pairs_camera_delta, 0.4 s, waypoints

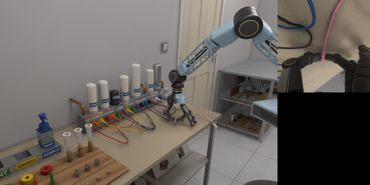R 231 177 1315, -2 99 12, 95 5 -32, 7, tips 0 -18 156, 30 112 167, 0 12 159, -30 102 173. Base. Camera 1415, 0 -95 -33

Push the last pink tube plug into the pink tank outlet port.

position x=+40 y=-45 z=-42 rotation rx=+1.5 ry=-29.0 rz=-8.5 grip=-7 thumb thumb_x=+0 thumb_y=+18 thumb_z=-11 index index_x=+0 index_y=-12 index_z=+8 middle middle_x=+0 middle_y=-29 middle_z=-20 ring ring_x=+0 ring_y=-7 ring_z=+3 | base forward=+0 left=+0 turn_left=+0.0
